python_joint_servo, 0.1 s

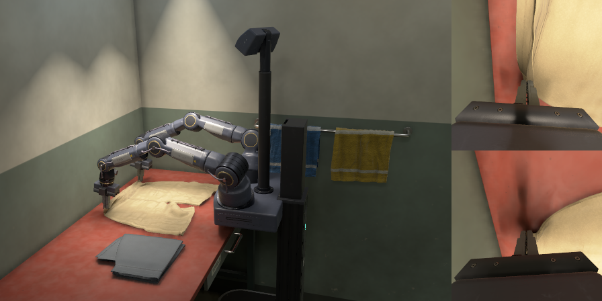R joints 5 77 2 35 -24 60 -85, 709 -231 859, 14 0 -99, -99 0 -14, 2. L joints -11 82 -23 33 3 60 96, 707 127 860, 14 0 -99, -99 0 -14, 2. Torso joints 583. Base. Camera -399 1795 1768, 27 -91 -32, -96 -28 -2
right.servo_j([0.082, 1.347, 0.029, 0.606, -0.422, 1.050, -1.490])
right.gripper.move(0.002)
left.servo_j([-0.191, 1.435, -0.406, 0.585, 0.048, 1.040, 1.679])
left.gripper.move(0.002)
torso.move(0.583)
base.move(0.000, 0.000, 0.000)

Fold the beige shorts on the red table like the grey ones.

right.servo_j([0.082, 1.343, 0.028, 0.614, -0.422, 1.048, -1.489])
right.gripper.move(0.001)
left.servo_j([-0.193, 1.431, -0.406, 0.592, 0.048, 1.038, 1.679])
left.gripper.move(0.001)
base.move(0.027, 0.000, 0.003)
